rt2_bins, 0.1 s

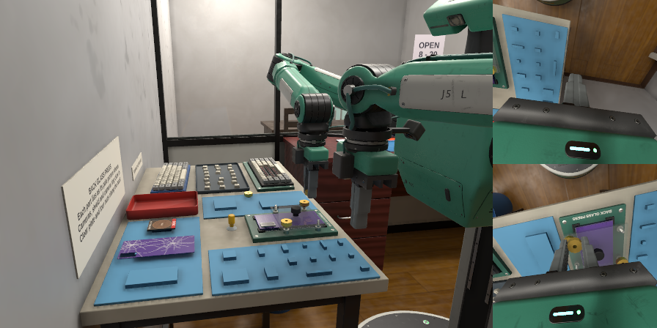R 429 -46 75, 0 0 -100, 1 100 0, 23. L 447 257 137, 1 0 -100, -2 100 0, 0. Base. Camera 692 735 377, -12 -95 -27, -99 13 -1

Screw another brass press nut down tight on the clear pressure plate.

0 129 141 128 128 128 168 211 128 128 128 128 128 128 254 128 128 128
